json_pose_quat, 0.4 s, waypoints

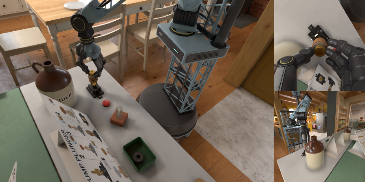R 652 101 160, 0 1 -100, -90 44 1, 25, tips 0 -24 177, 30 30 178, 0 25 179, -30 31 178. Camera 710 849 767, -29 -63 -72, -94 34 7
{"arm": {"position": [0.652, 0.101, 0.160], "rotation": [0.001, -0.527, 0.850, 0.005], "gripper": 0.025, "thumb": [0.000, -0.024, 0.177], "index": [0.030, 0.030, 0.178], "middle": [0.000, 0.025, 0.179], "ring": [-0.030, 0.031, 0.178]}}

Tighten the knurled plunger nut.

{"arm": {"position": [0.649, 0.100, 0.159], "rotation": [-0.004, -0.480, 0.877, 0.003], "gripper": 0.011, "thumb": [0.000, -0.008, 0.171], "middle": [0.000, 0.009, 0.175], "ring": [-0.030, 0.030, 0.178]}}
